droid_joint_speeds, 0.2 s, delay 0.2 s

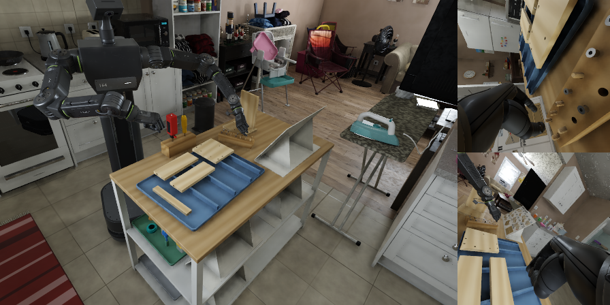R joints 73 15 -65 74 94 -53 -25, 580 96 1092, 1 34 -94, 29 90 33, 0, tips 18 37 67, 15 38 104, 5 37 62, -8 34 56, -19 33 51. L joints -47 77 19 82 134 -13 -111, 426 621 889, 41 50 -76, -77 63 0, 11, tips 12 -22 104, 13 -56 105, 5 -37 62, -8 -34 56, -18 -33 50. Torso joints 782. Base. Camera 1511 -101 1646, -71 41 -57, 45 89 7

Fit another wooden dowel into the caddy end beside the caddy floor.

[0.00, 0.00, 0.00, 0.00, 0.00, 0.00, 0.00, 1.00, 0.000, 0.000, 0.000, 0.000, 0.000, 0.000, 0.000, 0.000, 0.000, 0.000, 0.000, 0.000, 0.000, 0.000, 0.000, 0.54, -0.10, -0.51, -0.17, -0.01, -0.08, -0.08, 0.86, 0.000, 0.000, 0.000, 0.000, 0.000, 0.000, 0.000, 0.000, 0.000, 0.000, 0.000, 0.000, 0.000, 0.000, 0.000, 0.000, 0.000, 0.000, 0.00]
